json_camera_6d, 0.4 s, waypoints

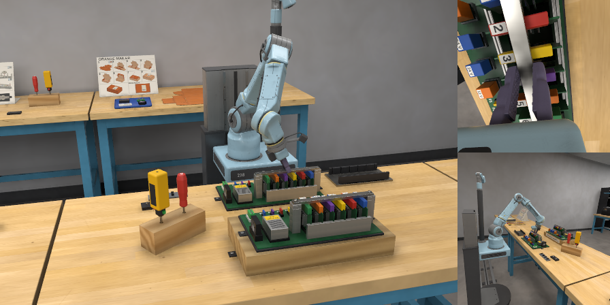R 205 56 1562, 42 82 39, 22 32 -92, 17. Base. Camera 686, -2 -94 -33
{"arm": {"position": [0.205, 0.056, 1.562], "rotation": [0.879, -0.474, 0.046, 0.222, 0.324, -0.920], "gripper": 0.017}, "base": [0.000, 0.000, 0.000]}

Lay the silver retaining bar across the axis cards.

{"arm": {"position": [0.205, 0.056, 1.562], "rotation": [0.882, -0.469, 0.052, 0.227, 0.326, -0.918], "gripper": 0.030}, "base": [0.000, 0.000, 0.000]}
